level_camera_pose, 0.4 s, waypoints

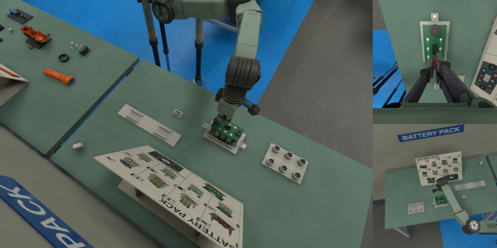R 121 620 325, -1 100 1, -53 0 -85, 4. Base. Camera 757, -2 90 44, 100 3 0
R530655331499600501447500415004 B500500500

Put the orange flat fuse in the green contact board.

R534656329500600500447500415000
